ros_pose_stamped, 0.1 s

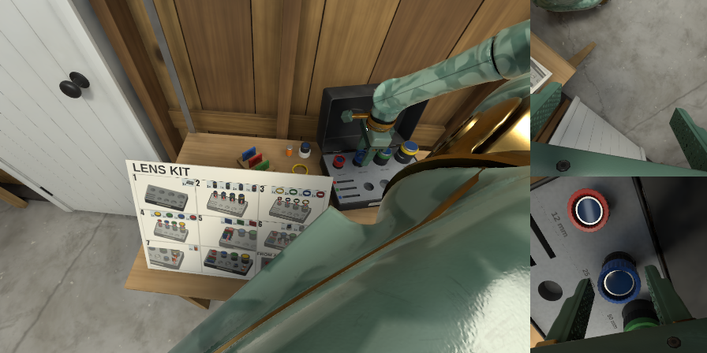R 247 -588 886, 0 0 -100, 73 -68 0, 52. L 362 268 1127, 0 1 -100, 30 95 1, 110. Base. Head -42 55. Camera 94 -48 1445, 43 -38 -82, -67 -74 0
right_pose: {position: {x: 0.2466, y: -0.5883, z: 0.8864}, orientation: {x: 0.917, y: 0.398, z: -0.001, w: 0.002}}
right_gripper: {position: 0.0521}
left_pose: {position: {x: 0.3624, y: 0.2677, z: 1.1270}, orientation: {x: -0.151, y: -0.989, z: -0.003, w: 0.003}}
left_gripper: {position: 0.1100}
base: {forward: 0.0000, left: 0.0000, turn_left: 0.000}
head: {pan: -0.734, tilt: 0.959}

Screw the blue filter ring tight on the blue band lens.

right_pose: {position: {x: 0.2467, y: -0.5884, z: 0.8860}, orientation: {x: 0.915, y: 0.402, z: -0.002, w: 0.001}}
right_gripper: {position: 0.0562}
left_pose: {position: {x: 0.3626, y: 0.2676, z: 1.1271}, orientation: {x: -0.151, y: -0.989, z: -0.003, w: 0.003}}
head: {pan: -0.732, tilt: 0.958}
